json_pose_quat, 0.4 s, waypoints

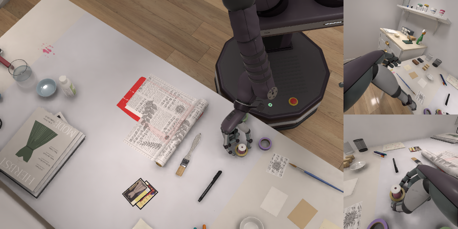R 618 -334 766, 63 18 -75, 28 -96 0, 28, tips 15 10 140, 15 70 141, 7 35 77, -9 32 68, -22 32 61. L 603 16 1021, 34 -74 -58, -91 -42 -1, 114, tips 15 24 137, 21 -109 141, 4 -109 141, -13 -110 136, -28 -111 118. Camera 1136 -549 2209, -44 -1 -90, 12 99 -7
{"right": {"position": [0.618, -0.334, 0.766], "rotation": [0.049, -0.927, -0.131, -0.347], "gripper": 0.028, "thumb": [0.015, 0.010, 0.140], "index": [0.015, 0.070, 0.141], "middle": [0.007, 0.035, 0.077], "ring": [-0.009, 0.032, 0.068], "little": [-0.022, 0.032, 0.061]}, "left": {"position": [0.603, 0.016, 1.021], "rotation": [0.243, 0.749, -0.481, 0.386], "gripper": 0.114, "thumb": [0.015, 0.024, 0.137], "index": [0.021, -0.109, 0.141], "middle": [0.004, -0.109, 0.141], "ring": [-0.013, -0.110, 0.136], "little": [-0.028, -0.111, 0.118]}}

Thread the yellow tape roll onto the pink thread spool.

{"right": {"position": [0.617, -0.334, 0.766], "gripper": 0.036, "thumb": [0.015, 0.005, 0.140], "index": [0.015, 0.078, 0.141], "middle": [0.007, 0.035, 0.078]}, "left": {"rotation": [0.243, 0.748, -0.481, 0.386]}}
